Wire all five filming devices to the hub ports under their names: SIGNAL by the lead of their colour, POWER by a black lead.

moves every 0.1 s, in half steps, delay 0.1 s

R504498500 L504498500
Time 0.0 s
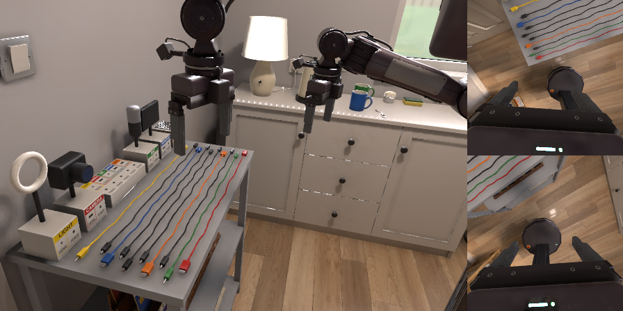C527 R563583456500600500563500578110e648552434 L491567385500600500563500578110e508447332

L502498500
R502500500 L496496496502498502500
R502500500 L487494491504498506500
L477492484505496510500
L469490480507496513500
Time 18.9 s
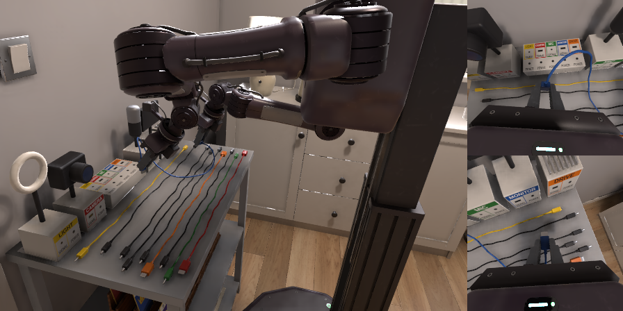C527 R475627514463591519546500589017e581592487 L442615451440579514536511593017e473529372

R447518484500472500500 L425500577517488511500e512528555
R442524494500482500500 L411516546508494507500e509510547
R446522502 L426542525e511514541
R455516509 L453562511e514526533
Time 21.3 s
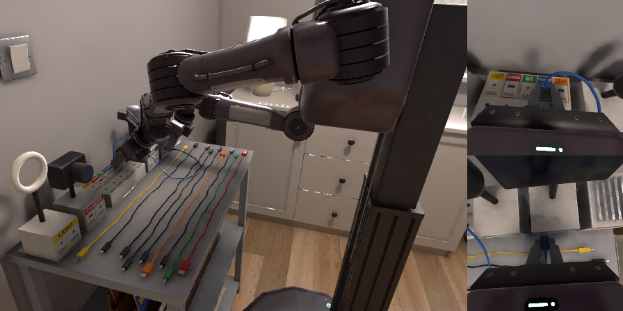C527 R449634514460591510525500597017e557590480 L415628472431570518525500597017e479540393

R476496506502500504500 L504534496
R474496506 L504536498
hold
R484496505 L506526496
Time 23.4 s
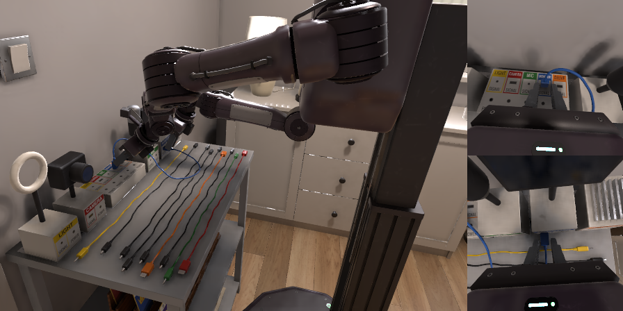C527 R451630514459591510525500597023e560591481 L421623470432571518525500597023e476537387

R530470508500522500500 L574440465496502498500e489480459
R523486520500532500500 L574448447490506495500e489482451
R518498525500538500500 L556472417483514491500e491480431
R516502525500540500500 L535494390473522484500e493470419
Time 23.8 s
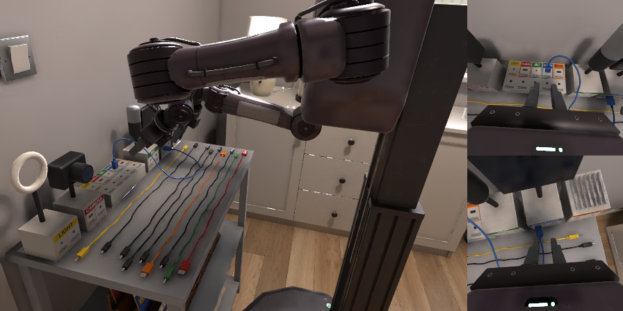C527 R457625517462591518543501590023e564591489 L437611461434574517529504596023e474532374

R514504525500540498500 L522506375467526482500e500468416
R514504525500538498500 L518514373463528480500e505472422
R516502525500538500500 L514518387460530475500e506476444
R518504525500540500500 L506520402458532475500e504478470
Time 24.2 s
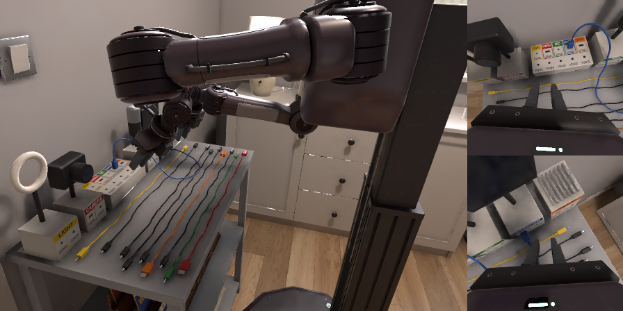C527 R459626522468591527566500575023e562590496 L441612438446584511547519586023e474527360

R516504527500540500500 L501522420458534475500e500480496
R516504527500540500500 L496524432458534475500
R516504525500538500500 L494522441458534475500
R518504525500538500500 L493522447458534475500e490482553
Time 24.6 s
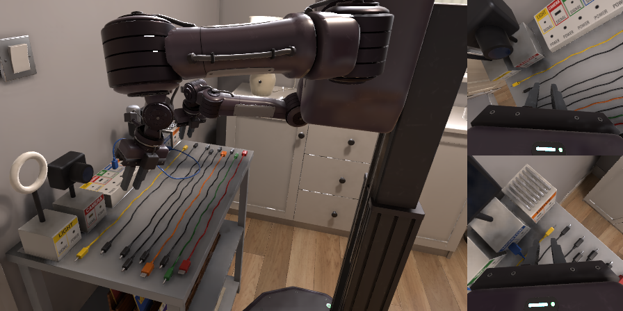C527 R463627528478591536586500551023e559587505 L441617419464593494571532562023e474522357

R518502525500540500500 L489520453457534477500e490476567
R518502525500540500500 L487520455457534477500e493482580
R517504523500538500500 L487520457458532475500e499494582
R517506521500538500500 L485518459459534477500
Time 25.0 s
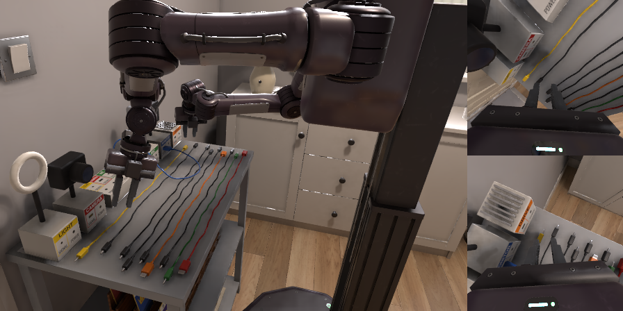C527 R466628533490591541597500523023e555583512 L439623408477593471590531530023e472518370

R517506521500540500500 L483518459459534477500
R517508519500538500500 L485522459457534477500
R515514515500534498500 L487526461459534477500
R513518511500530498500 L488528467463530478500
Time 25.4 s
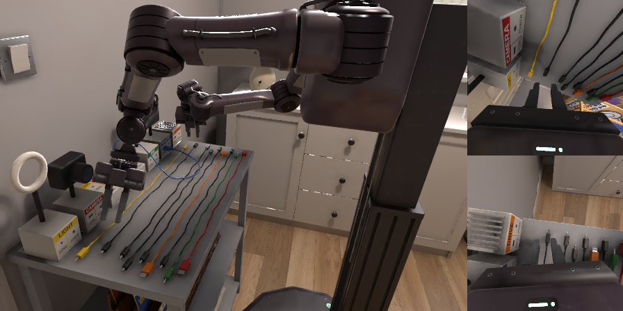C527 R469630539502591542600501493023e550580516 L435627399483583447598517497023e474523387

R508518507500522500500 L491528477471524484500
R506518502500512500500 L497528486481518491500
R504510498500506500500 L501516492490508495500
L502504496496502498500
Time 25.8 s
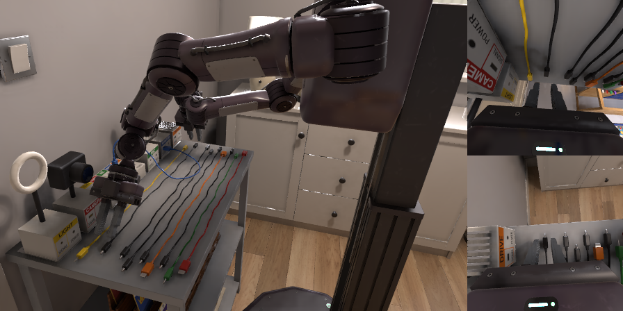C527 R471635541510591541597500476023e546580513 L432634394483572433597501476023e479535399

hold
hold
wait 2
L502498496
hold
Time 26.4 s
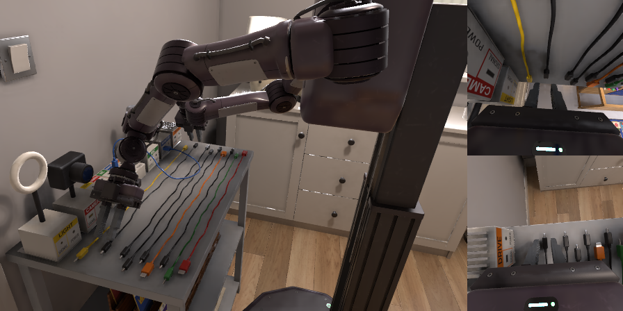C527 R471635541511591541597500475023e546580513 L432635394483571431597499475023e480537401

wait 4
R500508498 L504508496500498500500
R500518496 L504520498500496500500
R500524496 L504526500
R502522498 L504522498
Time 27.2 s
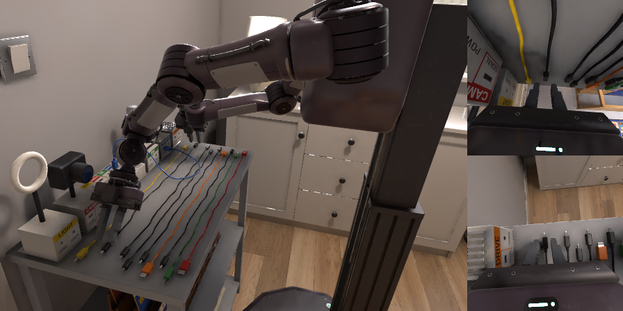C527 R471638541511591540597500475023e546581511 L432637394484571431597499477023e482540402

R502520496 L504518496
R502514496 L504514498502500502500e516532507
R502506498 L504508498
hold
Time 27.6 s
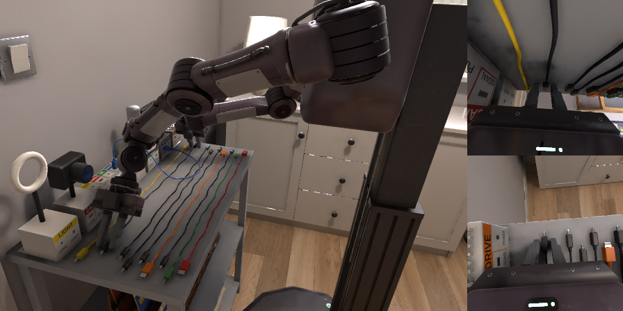C527 R471642540511591540597500475023e545582506 L432642395484571431597500477023e485546404

hold
R502502498500500500477 L504502494500500498477
hold
hold
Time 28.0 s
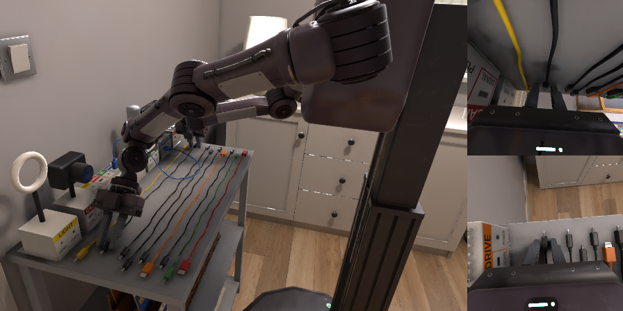C527 R471642540511591541597500475023e545582506 L432642395484571431597500477023e486547404

hold
hold
hold
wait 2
R504486498 L514482495502498500500
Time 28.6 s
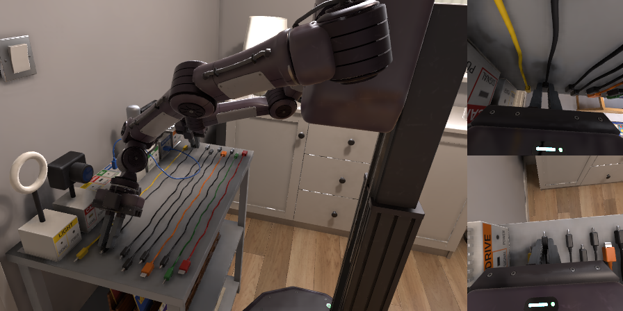C527 R471642540511591541597500475011e545582506 L432642395483571431597500477011e486547404

R508470495500498500500 L526466494504496502500e460438465
R525468488502494500500 L547468487508492505500e459430451
R547482483500492500500 L571486481512490507500
R559488482500490500500 L581494481513488509500
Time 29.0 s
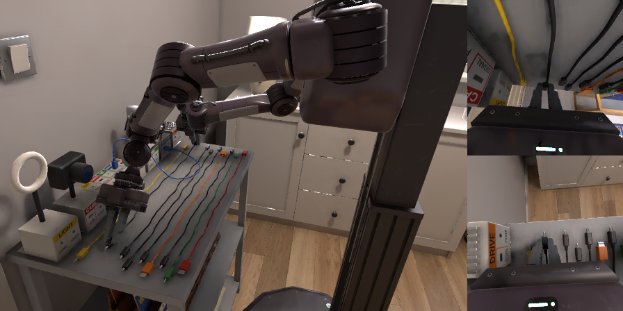C527 R473638539510591541597500477011e548581512 L438637394484573433598503480011e478536397

R572490479500486500500e580502537 L598496480517486509500e478468432
R586494474500482500500 L612498477521482511500e482460435
R594496470500480500500e598494531 L622496474523480514500e489474431
R594496470500480500500e595486520 L616494478525478514500e495492426
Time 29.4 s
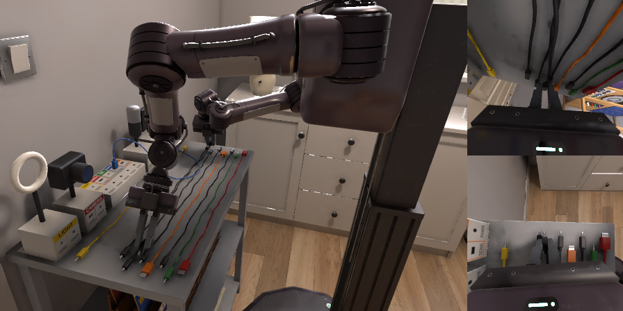C527 R489637535505591542599500488011e567581522 L458637390484580442599513491011e473527381

R590492472500478500500e589480516 L568486504533474518500
R578492473500474498500 L514476533539468521500
R533486484500466498500 L477466551541466523500
R484480497500458500500 L460464557540466525500
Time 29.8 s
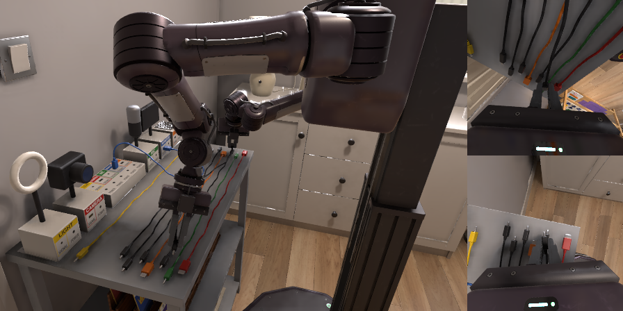C527 R509635528496591542600500510011e590577525 L473632392481591462594528520011e473521363

R454476503500454500500 L454464563542466525500
R441472506500454500500 L451464567542468525500
R440474504502454500500 L453464575540468525500
R442478500502452500500 L454466585540468525500
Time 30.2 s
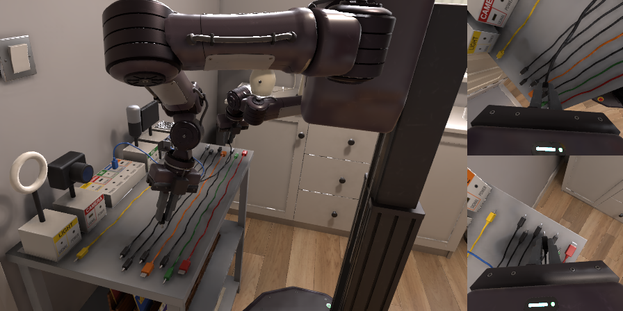C527 R500630529484591538592500539011e592583514 L463625405472594483580533549011e474519356

R444484494500452502500 L453472599540468525500e497506522
R445488488500452502500 L455476611541468523500e491508542
R447492482502454500500 L456478617539470523500
R447496478500454500500 L458480619539470523500
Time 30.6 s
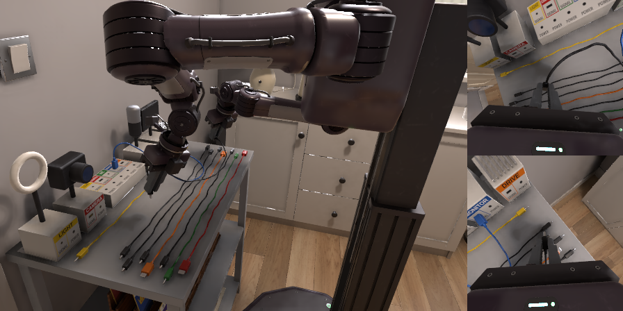C527 R487627528471591530571500570011e587590493 L452619427456590502558526577011e473519361

R448500474500452502500 L458480621539470523500e497528570
R448502470500452502500 L458480619537472522500e503540570
R442508474500458500500 L451486609531476520500e510558559
R435518482500464500500 L444500592527480518500e515558549
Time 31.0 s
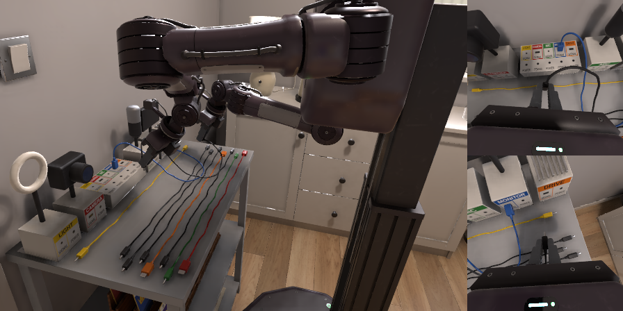C527 R475627523462591517541500591011e577592478 L442614454439578515535510593011e473527376

R434526496500478500500 L450534557517488511500e516552533
R441526506 L462564524e514538527
R455516509 L467556508
R467506508 L470528506
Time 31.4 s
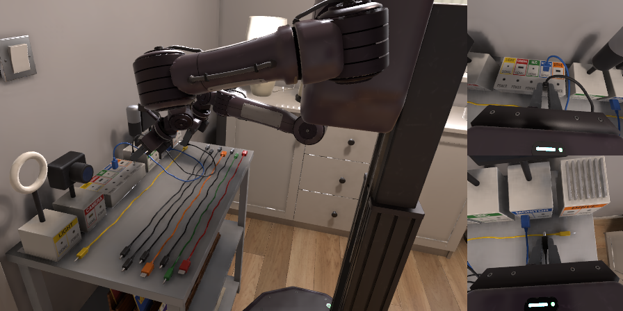C527 R459633522460591510525500597011e562591477 L430623468432571517524500597011e476539385

R484500505 L480510501
hold
hold
L502498498
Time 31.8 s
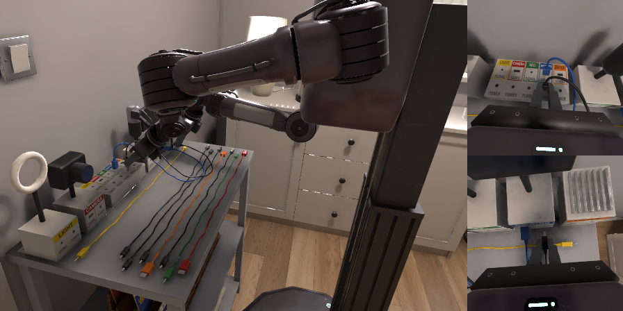C527 R456634523460591510525500597011e559591477 L426625469432571518525500597011e477539386

hold
hold
hold
hold
hold
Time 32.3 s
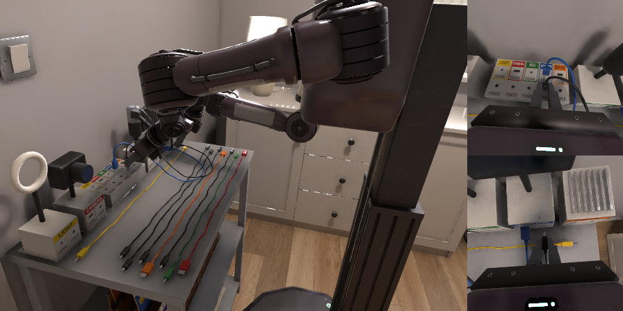C527 R456634523460591510525500597011e559591477 L426625469432571518525500597011e477539387

hold
L502500500
hold
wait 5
R494498502
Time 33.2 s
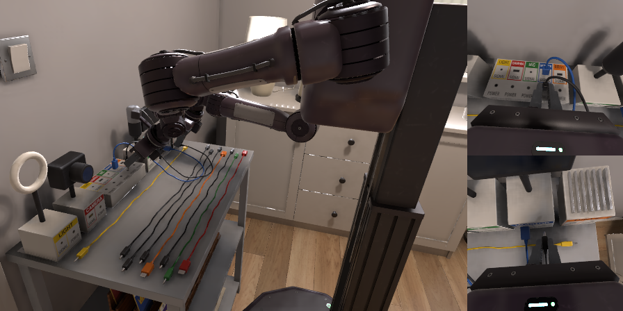C527 R456634523460591510525500597011e559591477 L426625469432571518525500597011e477539387

R486498503 L502500496
R484498503 L500504498
R488498503 L500510498
R488498503 L502514498
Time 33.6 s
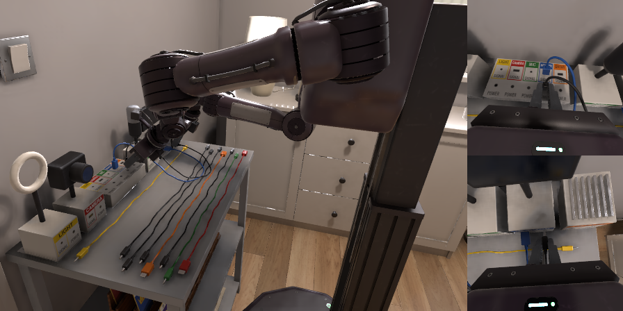C527 R453634523460591510525500597011e556590479 L425627469431571518525500597011e477540387

R486496503 L504520496
R484496505 L504524496
R478496507 L504532496
R476496506502500504500 L504536496
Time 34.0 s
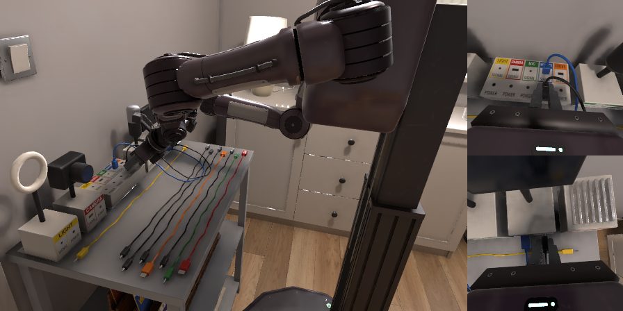C527 R451634524461592510525500597011e554589480 L425628469430569518525500597011e478541388

R478496507 L504536496
R482496505
R484496505 L506528496
R494496502 L506512496e500498504
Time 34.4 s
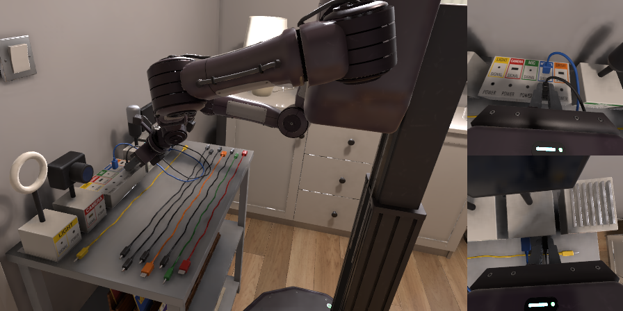C527 R450634524461592510525500597011e552589481 L425629469429568518525499597011e478542388

R506496498 L506498496e496490500
R508496497 L506494496
R508496497
L504492496
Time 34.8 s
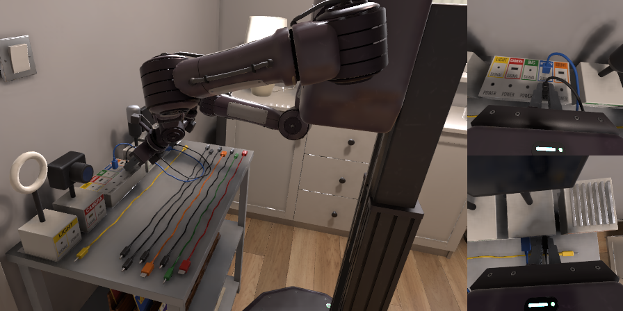C527 R450634524459591510525500597011e554590479 L425629469432571518525500597011e477540388

hold
R506496496500500500510 L504492496500500500510
R506496496500500500507 L504492496500500502506
hold
hold
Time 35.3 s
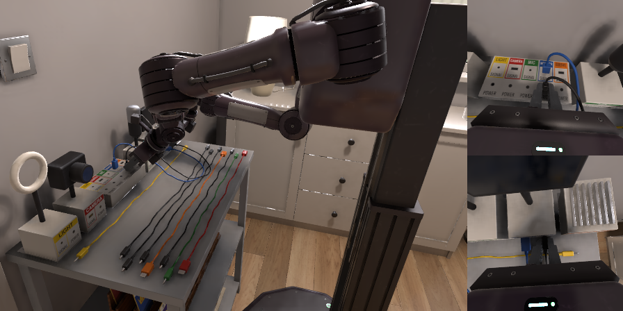C527 R450634524459591510525500597011e555590479 L425629469432571518525500597011e477540388

R508496497
hold
R502498498 L502498498
R506490498 L516486495
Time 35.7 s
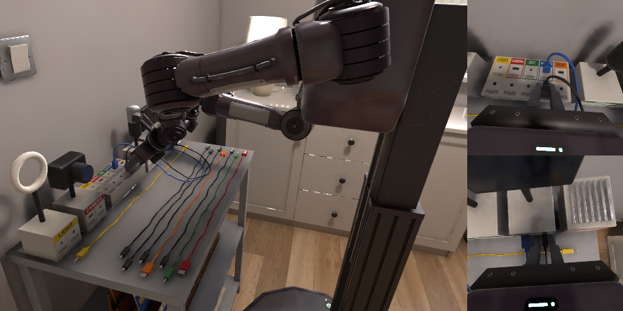C527 R452633524459591510525500597018e555590479 L426628469431570518525500597017e477540388

R514478497 L533466490
R525464492 L549448485500498500500
R535458490500504500500 L563440480
R544462495500516500500 L572440469496502498500
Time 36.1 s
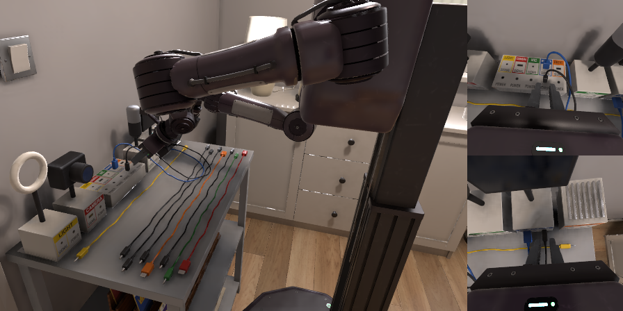C527 R455628523459591511525500597018e558591479 L434620467431571517525500597017e476539383

R550472497500528500500 L571448451492506495500e508532444
R550480497500536500500 L559468422486512493500e511536423
R548486497500538500500 L547490397479516489500e507514418
R548492497500536498500 L540502384475518486500e503490418
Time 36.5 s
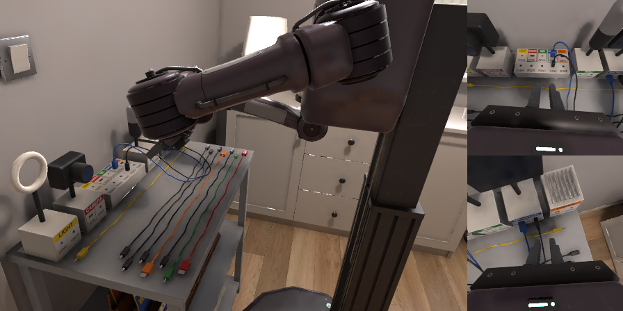C527 R466622523462591519547500588018e568592485 L448611453436575517532506595017e477544370

R548494499500536498500 L538508382473520486500e503472420
R550494501500538500500 L538514380469524484500e507464422
R550496501500538500500 L540516384465528480500e508458432
R548500499500538500500 L537520394461532477500e503444456
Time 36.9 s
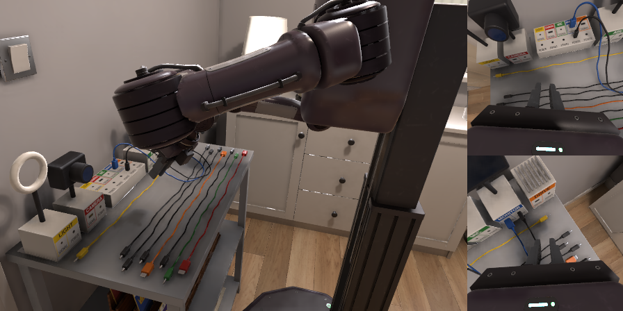C527 R478621523471591531572500569018e578588507 L458613425450586508552523582017e479536348

R546502499500538500500 L532522406457532477500e491434483
R546506499498536500500 L527522418457532477500e487434507
R546508501498538500500 L527522428458532475500e482436523
R546508499500538500500 L524522433458532475500e481440541
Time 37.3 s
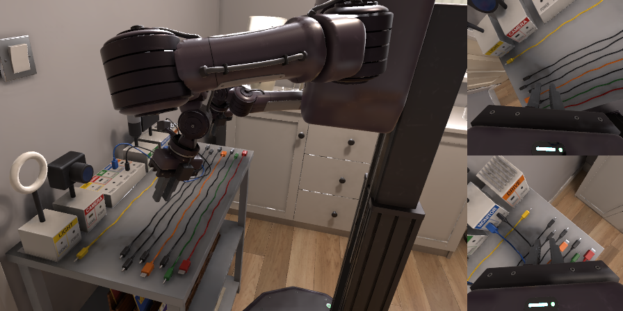C527 R488622523481591537589500545018e580581523 L464618407466593491575533557017e477522347

R546510499500538500500 L520522437459534477500e483448551
R546512497500538500500 L518520441459534477500e484468555
R546514497500538498500 L518520445459532477500e488478561
R544512497500538500500 L517520449459532477500e490490567
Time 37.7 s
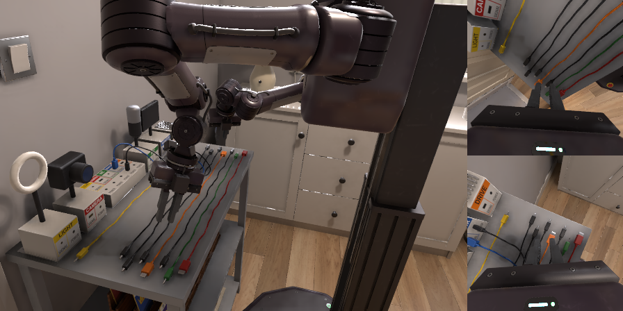C527 R497625523491590542598500521018e579575531 L468622395476593472590532528017e474515355

R544514495500538500500e497486514 L517520449459532477500e491500570
R544516495500536500500e500486504 L515516449459532479500e495504572
R542520495500536500500e500494500 L513520451459532479500e497518570
R536524494498534500500e500504496 L513526453461532479500
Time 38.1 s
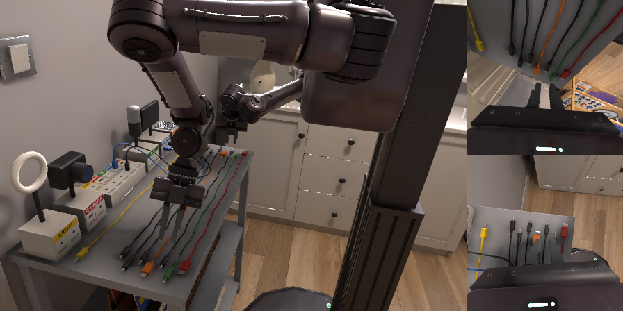C527 R508629522505590542599500488018e579571535 L472628383482582446598517492017e472515374

R526524498500528500500 L511526459465530480500
R518524497500518500500 L508530472473522484500
R510520497500512500500 L505528486481516491500
R504510496 L503516492490508495500
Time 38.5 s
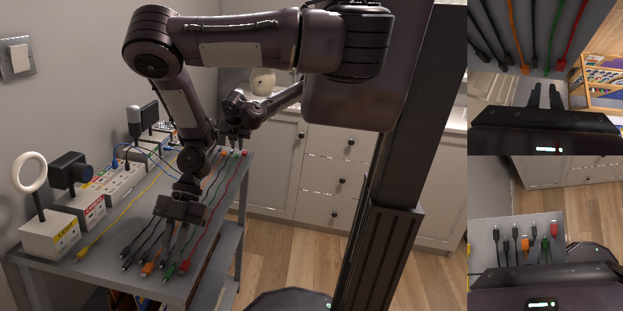C527 R512634522511591541596500473018e579572534 L473633377481572434596502474017e473522383

hold
R500498498500500500500
hold
hold
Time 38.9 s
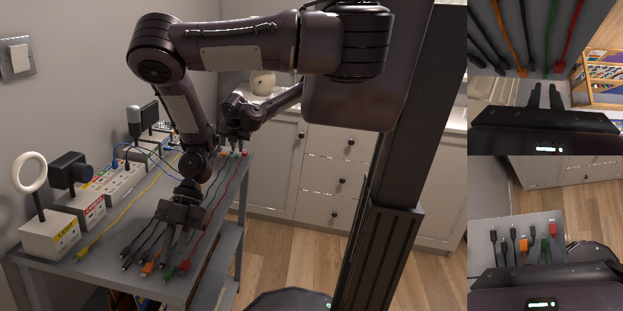C527 R512635522512591541596500472018e579572533 L473635376480571432596500472017e474525385

hold
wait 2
R500510498500498500500 L498510496500498500500
R498522498500496500500 L496522496500496500500
R498526498500496500500 L498526496500496500500
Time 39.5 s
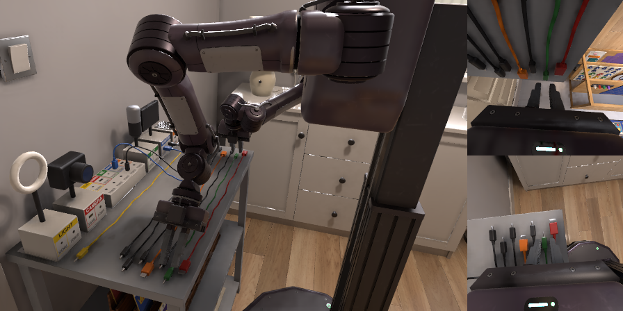C527 R511637522512591541596500473018e579573532 L473636376481571432596500473017e474526385

R498522498 L498522496
R500520498 L500520498
R502516498 L502518498
R502508498 L502510498
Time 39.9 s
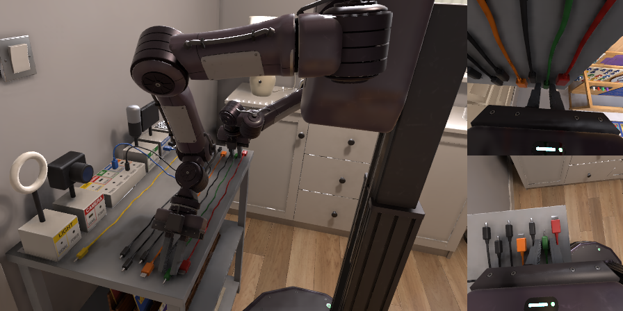C527 R511642522511591541597500474018e580577528 L472641376482571432597500474017e475530386

R502504498
hold
hold
R502504498500498500482 L502504498500500500483
hold
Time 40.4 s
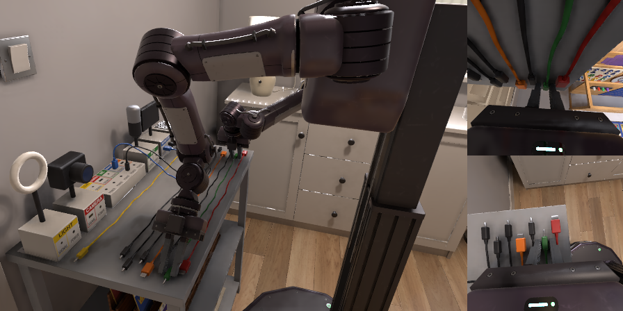C527 R511642522511591541597500474018e580577527 L472642376482570431597500474017e475531387

R502504498500500500500
hold
hold
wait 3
R500490498 L500482504506496500500
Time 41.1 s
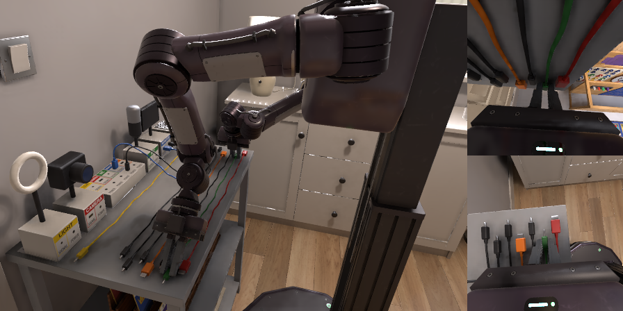C527 R511642522511591541597500474011e580577527 L472642376481570431597500474011e475531387

R498474498500496500500 L499464510512492503500
R488464497500484500500 L495460520521484511500
R480466497500470500500 L490468531533476518500
R476472500500462500500 L486474537539470519500e492450439
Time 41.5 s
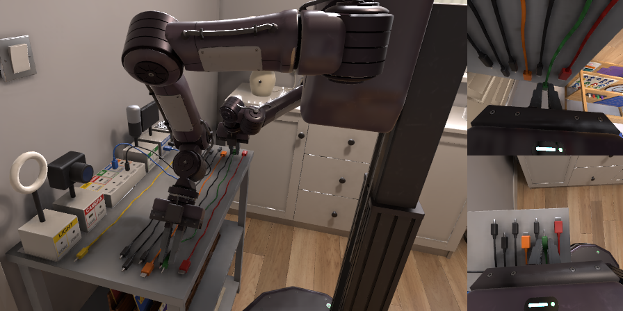C527 R509637521507591541599500483011e579575530 L471635380483577439598509484011e473524381

R474478500500460500500 L486476537541468519500e498452434
R470480500500460502500 L483476539543470521500
R470480498500458502500 L483474541543470521500
R472480498502458500500 L483474543541470521500e511490425
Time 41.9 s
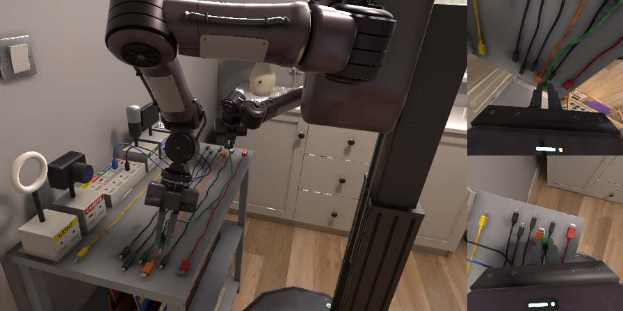C527 R502632522494591541599500514011e582576529 L467630388481591462596525513011e473514367

R470480496502458500500 L479474545541470521500e515504423
R466482492500458500500 L477476549541470521500
R467484486500458500500 L474474556541470521500
R463486480500458500500 L470474566541470521500
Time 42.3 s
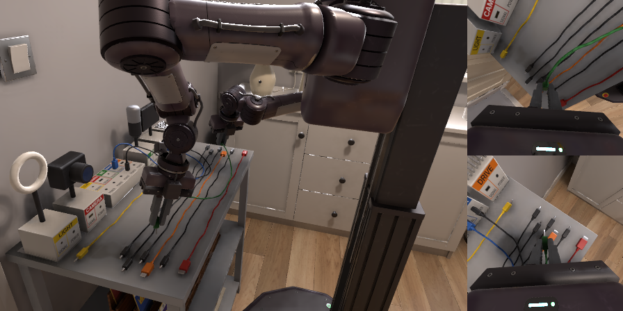C527 R495628520481591537589500545011e586580522 L462624399472595486585531543011e476513351

R460488473500458500500 L467474576541470519500
R454492463500460502500 L462476588541470519500
R451494453500460502500 L455478599539470519500e488514529
R448496440500460500500 L455478609537472518500e485518547
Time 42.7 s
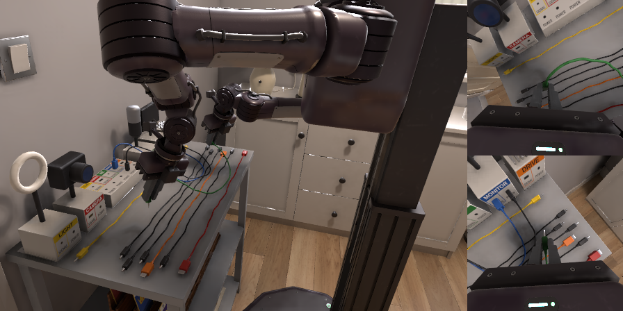C527 R485626513470591529570500571011e587587509 L453619417459591507566525571011e477515348

R444498432500462500500 L454478613535476518500e484520555
R443502428500464502500 L455480611535476518500e488524559
R445502428500464502500 L451480609535476518500e492532560
R447502428500466500500 L441482600531478516500e494530560
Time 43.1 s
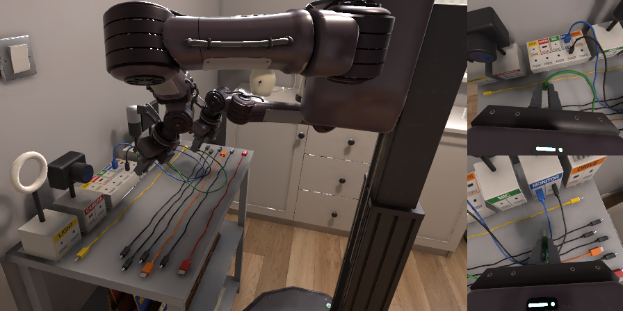C527 R472627498463591520546500589011e580590500 L442614442444580520547511587011e473519360

R444504434500468500500 L430486588525482514500e500526562
R441514454500476502500 L418500565515488509500e498518554
R441524478498486502500 L413522538e503518550
R446524498498492500500 L432546522e505526542
